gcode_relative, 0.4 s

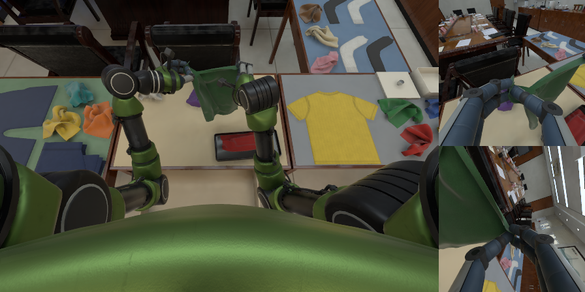R 553 -74 1171, 97 0 -24, 23 -26 94, 0, tips 0 -6 147, 12 4 148, -12 3 147. L 554 117 1171, 83 -30 -47, -41 -90 -15, 0, tips 0 6 143, 12 -8 146, -12 -6 145. Base. Head 0 69. Camera 89 0 1638, 36 0 -93, 0 -100 0

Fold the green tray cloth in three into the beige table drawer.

G4 P0
